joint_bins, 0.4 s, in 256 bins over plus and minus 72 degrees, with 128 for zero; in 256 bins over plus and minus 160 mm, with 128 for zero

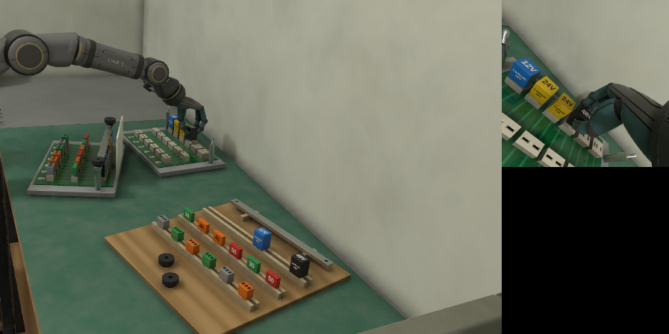R joints -8 67 -3 40 -1 30 6, 740 90 65, 11 1 -99, 99 5 11, 16, tips 13 23 104, 21 51 106, 5 53 105. Torso joints 503. Base. Camera 171 -1240 590, 46 80 -39, 88 -46 11

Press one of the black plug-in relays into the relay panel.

128 131 128 127 128 126 128 2 129 131 126 127 127 126 128 127 127 128 128 128 128
